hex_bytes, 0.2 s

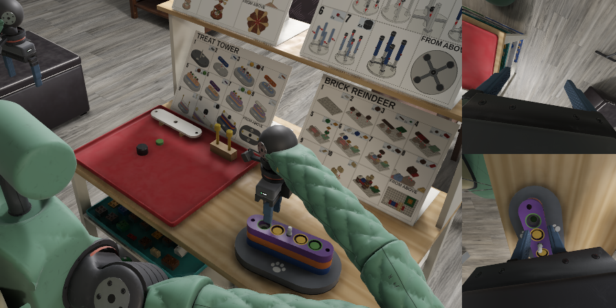R 109 857 883, 0 100 1, 49 0 87, 35. L -639 762 1383, 0 100 0, -86 0 52, 110. Camera 989, 1 61 79, 100 -1 0

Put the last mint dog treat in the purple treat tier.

A138F0806800800802AF97F080480B800800802000
